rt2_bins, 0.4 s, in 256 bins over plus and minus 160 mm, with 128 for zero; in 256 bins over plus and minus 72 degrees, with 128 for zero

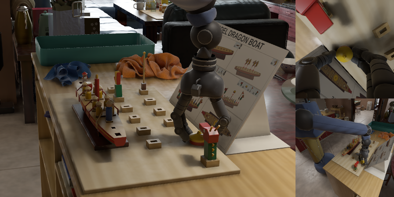R 870 -422 37, -1 1 -100, -48 88 1, 44, tips 0 -36 176, 15 30 178, -15 30 178. Camera 41 -1227 525, 60 73 -32, 78 -62 2

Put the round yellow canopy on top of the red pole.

0 114 151 190 128 128 128 207 128 128 128 128 128 128 128 128 128
